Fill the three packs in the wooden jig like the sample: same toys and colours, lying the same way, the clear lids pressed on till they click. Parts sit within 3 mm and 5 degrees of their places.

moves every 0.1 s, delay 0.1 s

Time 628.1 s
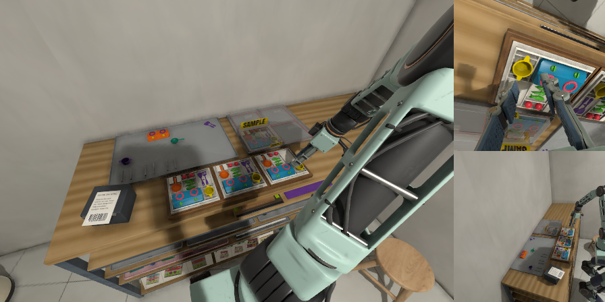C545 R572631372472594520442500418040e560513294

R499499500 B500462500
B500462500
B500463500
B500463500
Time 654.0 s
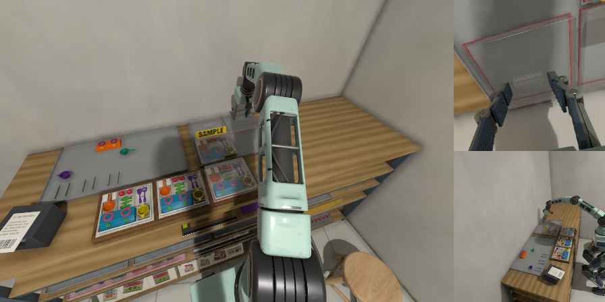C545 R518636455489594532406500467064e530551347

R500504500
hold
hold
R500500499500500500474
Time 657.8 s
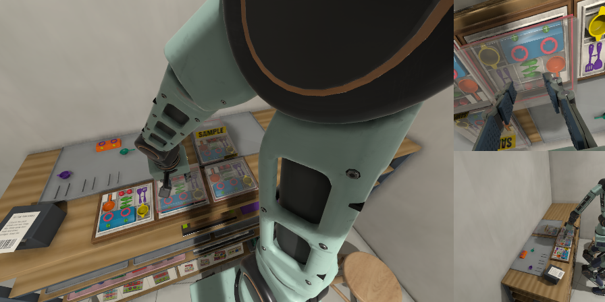C545 R459626342489594533405501468049e516502276

hold
R501506500500499500500
R502513499
R501513499500499500500
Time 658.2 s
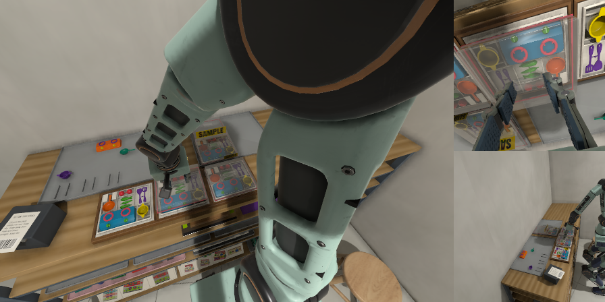C545 R459628342489594532406500467049e515502277

R500510499
R500508500
R500506500
R500503500
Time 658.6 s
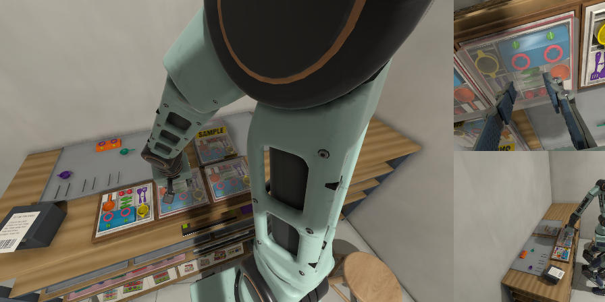C545 R459633341489594532406501466049e513503281

hold
hold
R500505501
R500507502
R500510502
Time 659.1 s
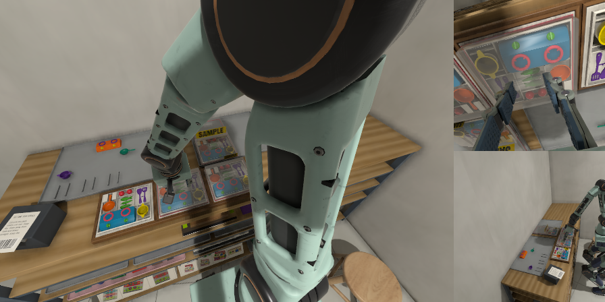C545 R459633342489594532406501466049e512503282

R500513502
R500513503
R500514503
hold
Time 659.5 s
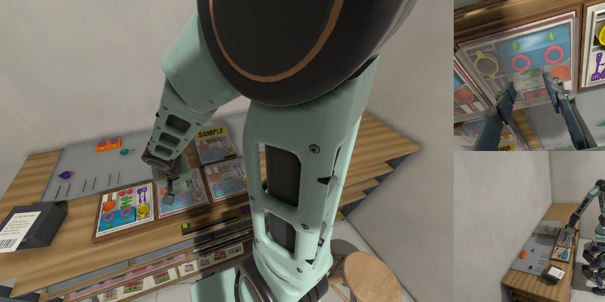C545 R458633342489594533406501466049e512503282

hold
R500508502
R500503501
R500500501
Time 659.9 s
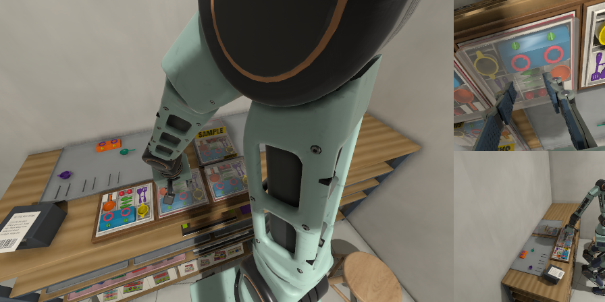C545 R459633342489594533406500466049e513503281

R500498500
R500498500
hold
hold
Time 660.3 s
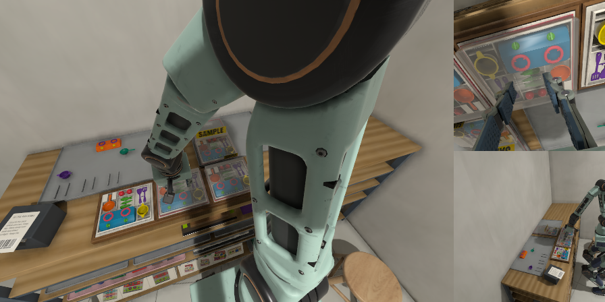C545 R459632341489594532406501466049e513502281

hold
R500501500
R500502500
R500502500
R500501500500500500511
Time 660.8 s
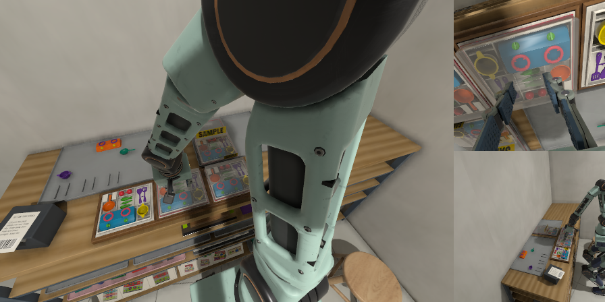C545 R459633341489594533406500466049e513503281

hold
R500501500
hold
hold
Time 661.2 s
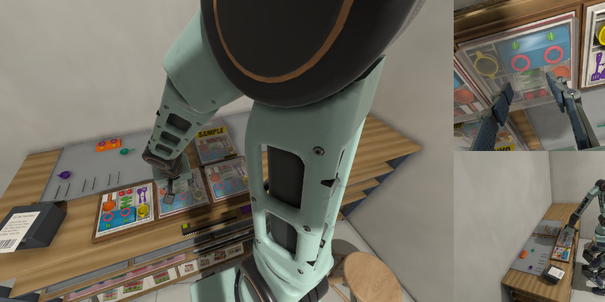C545 R459633341489594532406500466060e513503281

hold
R501488500
R501477503500500500504
R502472513
R504476527499500499500
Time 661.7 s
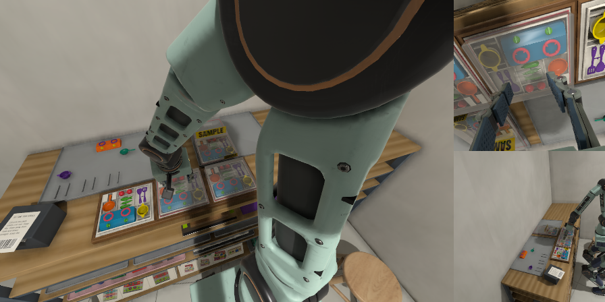C545 R459627343489594533406500466064e515502278

R507485543498500499500
R509493556
R511499560499501499500
R511500560499501499500e497511544
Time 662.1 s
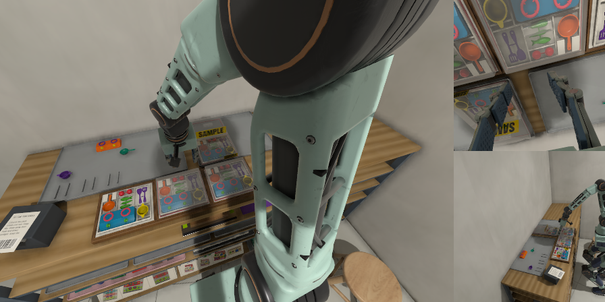C545 R462621363490595530406500466064e515503283

R511500561499500500500
R511500562499500500500
R510501560499500499500
R510501561499501499500
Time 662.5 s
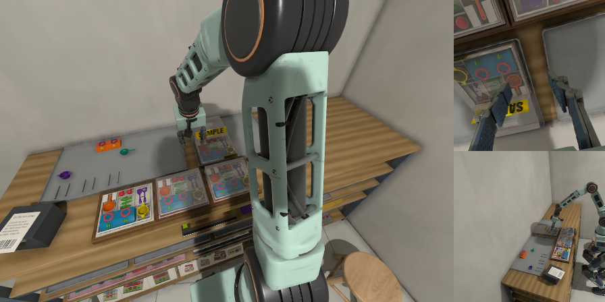C545 R467621389491596527406500467064e514509303

R511500561
R510500561500500500500
R509500560500500500500
R509502561500500500500
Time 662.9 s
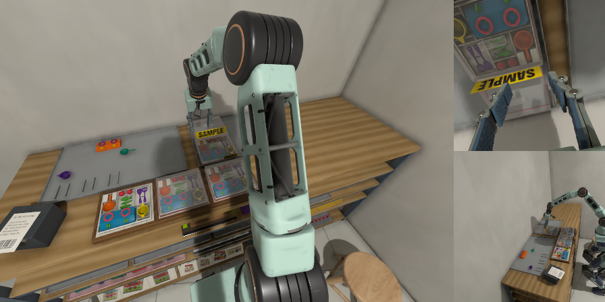C545 R472621420491597524406500467064e513525327

R509509557500500500500
R508516550500501499500
R505520532
R501519515501500500500
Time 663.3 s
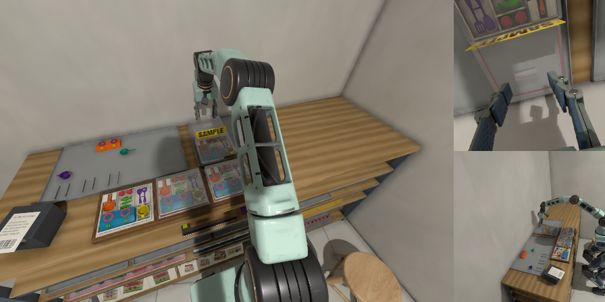C545 R476628440493597522405500468064e511545343

R499509504
R499503501
hold
hold
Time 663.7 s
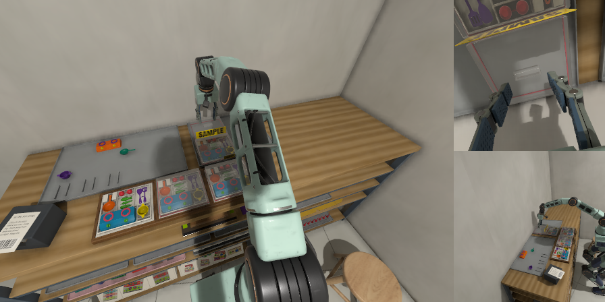C545 R475630441492597523405500468064e511546344

R500508501
R500516501
R500517500500499500500
R500511499
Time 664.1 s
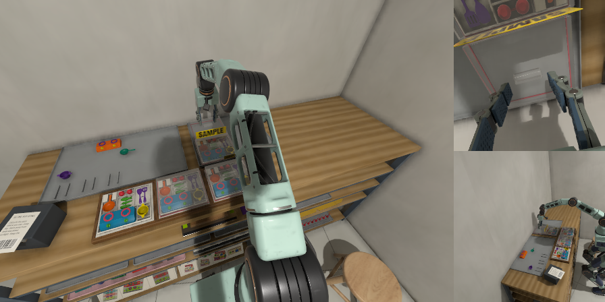C545 R475635441492597523406500467064e511548345

R500507500
R500505500
hold
R500501500
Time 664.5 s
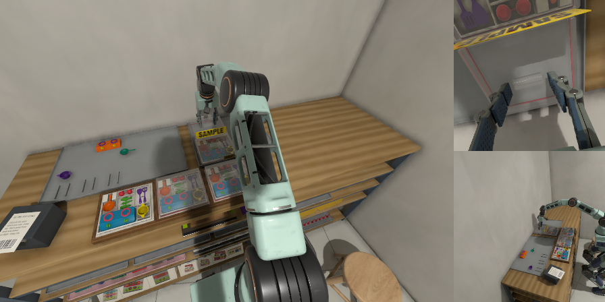C545 R475637441492597523406500467064e511549345

R500500500500500500474
hold
R500500500
hold
hold
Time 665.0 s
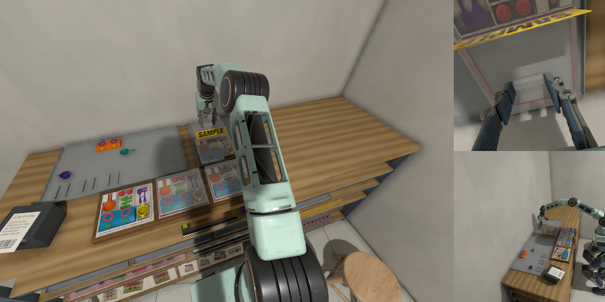C545 R475637441492597523406500467050e511549345

hold
hold
hold
R500486500
R500470500
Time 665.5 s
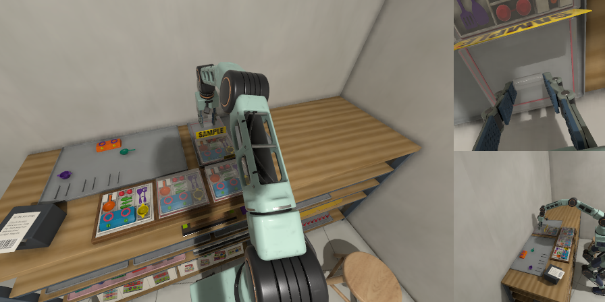C545 R475637441492597523406500467049e511549345

R499458499
R496456494
R486467475
R476481455
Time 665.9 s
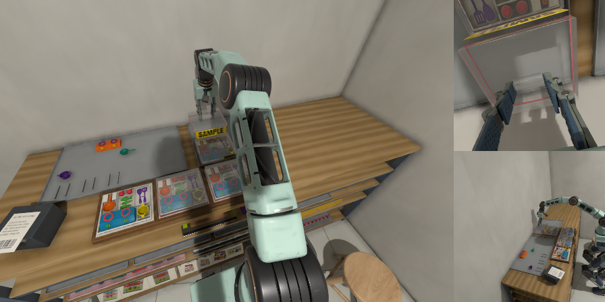C545 R474619439492597523406500467049e510539339

R470491444
R469497442
R470500443e496472468
R470501443
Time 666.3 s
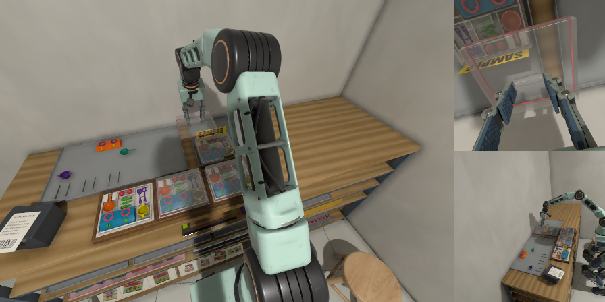C545 R461616414492597524406500467049e508522323

R469500443
R468500442
R469500442499500500500
R468500442
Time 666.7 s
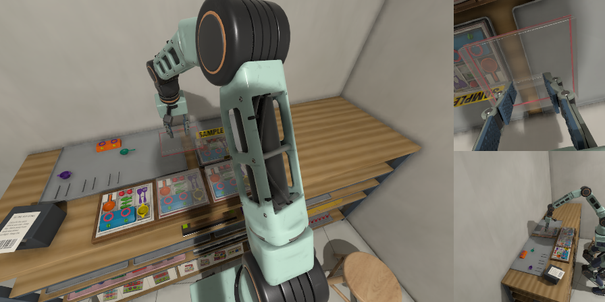C545 R449616392492597524406501467049e505515312

R468500442
R469500444
R469500443
R468500441
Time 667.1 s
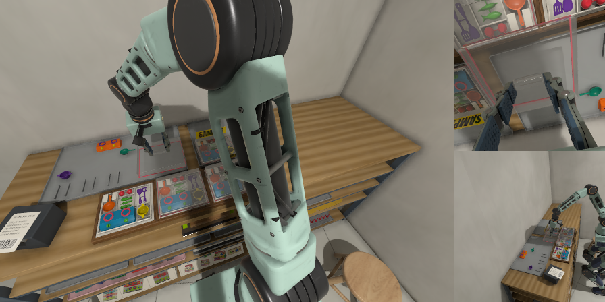C545 R434616363492597523406500467049e501509297

R468501442
R469502445
R471510447
R474518452
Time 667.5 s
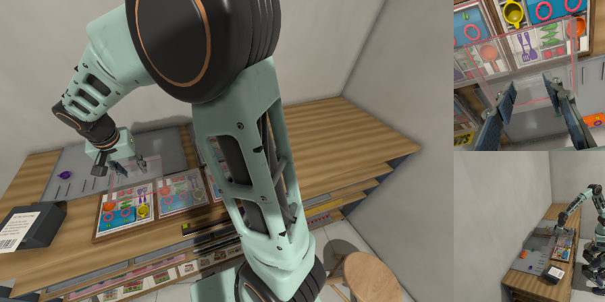C545 R420617338492597523406501467049e496509290

R483523469
R493522488
R499514497499500501500
hold
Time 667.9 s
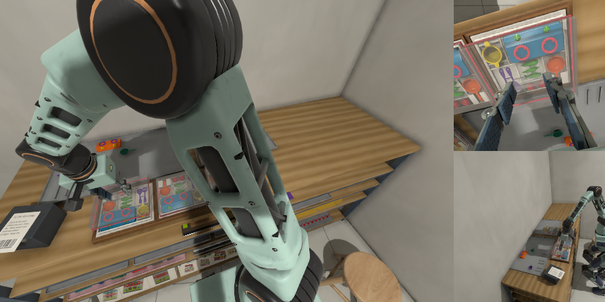C545 R414627327493597523406501467049e490511290

hold
hold
R500507500
R500513499501499500500
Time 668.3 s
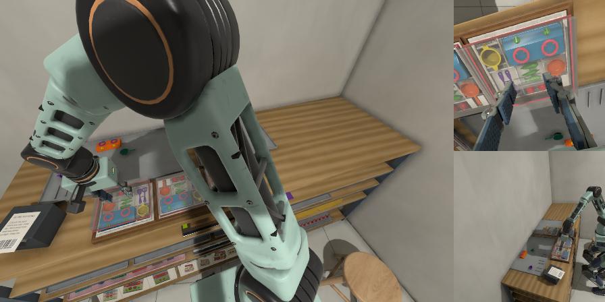C545 R414627327492597523406500467049e491511290

R500514499
R500510499
R500507500
R501506500
